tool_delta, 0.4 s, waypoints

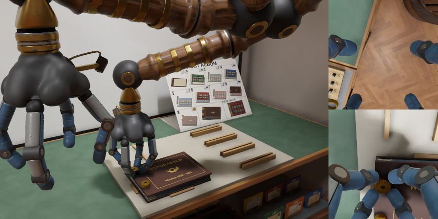R -99 447 734, 0 100 0, 97 0 -24, 27, tips 0 -23 178, 23 0 179, 0 23 179, -23 0 179. L -187 237 426, 1 100 0, 100 -1 7, 114, tips 0 67 179, 66 0 179, 0 -66 179, -66 0 179. Base. Camera 506, -1 34 94, 100 2 0

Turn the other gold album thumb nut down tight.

R500499501501500492479t500509496i486500494m500486494r513500494 L500500500500500500501t500500500i500500500m500500500r500500500 B500500500
